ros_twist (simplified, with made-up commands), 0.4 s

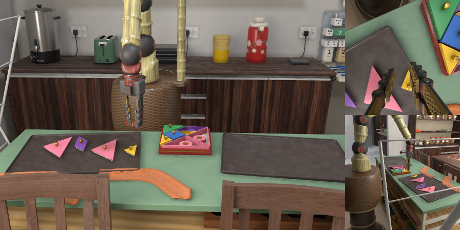R 468 163 111, -1 1 -100, 2 100 1, 30. Base. Camera 1719 811 675, -87 -33 -36, -36 93 0

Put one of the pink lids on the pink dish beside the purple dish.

twist: {linear: {x: 0.174, y: -0.137, z: -0.013}, angular: {x: 0.00, y: 0.00, z: 0.00}}
gripper: {position: 0.030}
cmd_vel: {linear: {x: 0.000, y: 0.000}, angular: {z: 0.000}}
